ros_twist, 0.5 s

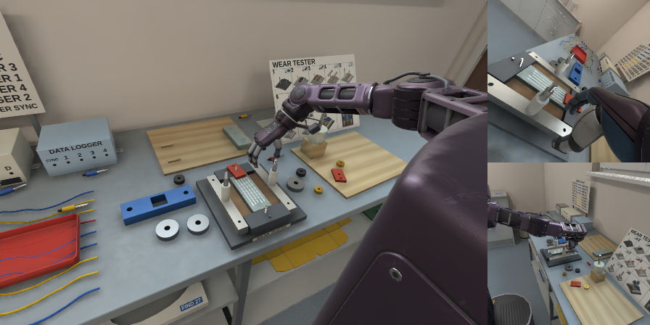R 556 -187 82, -1 0 -100, 10 99 0, 49, tips 13 9 105, 20 70 105, 6 70 105, -8 34 56, -18 33 50. Base. Camera 82 148 514, 69 -39 -61, -44 -90 7

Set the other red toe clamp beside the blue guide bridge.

twist: {linear: {x: 0.042, y: 0.131, z: -0.017}, angular: {x: 0.01, y: -0.01, z: 0.23}}
gripper: {position: 0.048}
thumb: {thumb_x: 0.000, thumb_y: 0.000, thumb_z: 0.000}
index: {index_x: 0.000, index_y: 0.000, index_z: 0.000}
middle: {middle_x: 0.000, middle_y: 0.000, middle_z: 0.000}
ring: {ring_x: 0.000, ring_y: 0.000, ring_z: 0.000}
little: {little_x: 0.000, little_y: 0.000, little_z: 0.000}
cmd_vel: {linear: {x: 0.000, y: 0.000}, angular: {z: 0.000}}
